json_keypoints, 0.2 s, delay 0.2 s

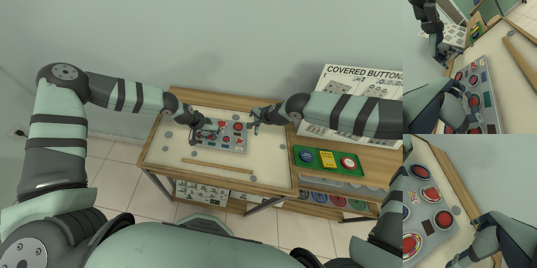R 563 -136 74, 0 -1 -100, 97 24 0, 58, tips 13 -10 103, 13 86 105, 5 36 62, -8 34 56. L 481 36 47, -2 -1 -100, -51 86 0, 9, tips 15 -23 91, 16 -52 92, 5 -38 53, -8 -35 48. Base. Head 10 57. Camera 124 12 624, 53 9 -84, 17 -98 0
{"right": {"points": [563.1, -135.1, 194.3, 525.4, -145.4, 74.3, 601.5, -126.2, 74.4], "thumb": [12.5, -10.1, 103.4], "index": [12.8, 85.5, 105.0], "middle": [5.2, 36.4, 61.9], "ring": [-8.2, 33.6, 55.5]}, "left": {"points": [482.5, 37.2, 167.5, 473.3, 48.2, 47.4, 488.1, 23.2, 47.5], "thumb": [14.9, -23.5, 91.0], "index": [16.0, -52.4, 92.2], "middle": [5.3, -37.8, 52.6], "ring": [-8.2, -34.9, 48.0]}, "base": [0.0, 0.0, 0.000], "head": [0.174, 0.996]}

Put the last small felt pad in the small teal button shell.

{"right": {"points": [563.1, -135.1, 194.0, 525.3, -145.4, 74.0, 601.5, -126.2, 74.1], "thumb": [12.9, -9.8, 103.4], "index": [12.4, 88.2, 104.3], "middle": [5.2, 36.6, 61.2], "ring": [-8.2, 33.7, 54.8]}, "left": {"points": [495.7, 26.5, 164.2, 489.4, 33.4, 44.1, 500.6, 16.8, 44.3], "thumb": [15.4, -30.3, 87.8], "index": [16.7, -44.7, 88.7], "middle": [5.3, -37.8, 52.3], "ring": [-8.2, -36.0, 47.0]}, "base": [-0.2, 0.1, 0.000]}
